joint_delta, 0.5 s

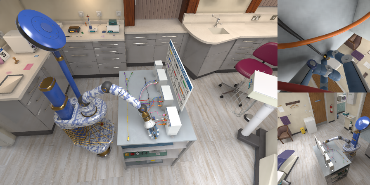R joints 9 44 -20 74 -28 31 61, 672 -351 908, 36 -62 -70, 36 -60 71, 26, tips 0 29 103, 15 9 148, -15 9 148. Torso joints 410. Base. Camera 496 -793 1968, 6 65 -75, 100 -7 2

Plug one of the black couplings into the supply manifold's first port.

R502504502498502502499480t500500500i488487494m512489494
